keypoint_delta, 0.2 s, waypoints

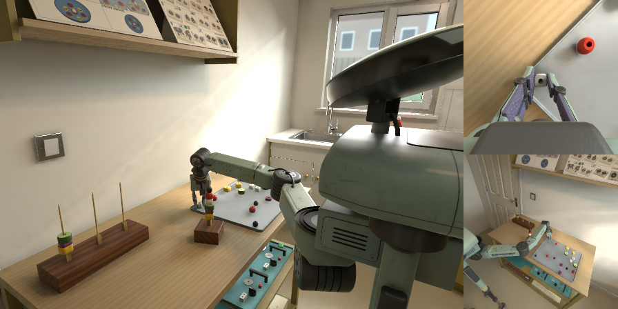R -139 542 1148, -8 94 33, 97 0 25, 23. Base. Camera 574, 0 27 96, 100 -1 0

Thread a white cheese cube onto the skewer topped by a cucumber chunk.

R500474500503500499494500498 B500500500
